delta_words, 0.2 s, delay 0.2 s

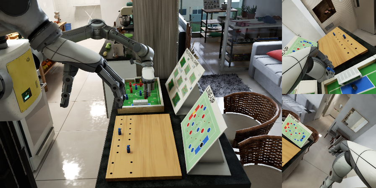R -121 247 470, 0 100 0, 100 0 0, 104, tips 9 -10 133, 25 112 135, 7 113 135, -11 113 131. L 4 610 1207, 0 100 -1, -10 1 100, 6, tips 17 -39 135, 26 -62 136, 7 -61 135, -11 -46 62. Base. Camera 730, -2 45 89, 100 5 0

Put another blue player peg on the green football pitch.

R right 0 tipaway 0 L right 30 down 32 away 76 tipaway 0 close 6t500491497i498507498m500502499r500500499
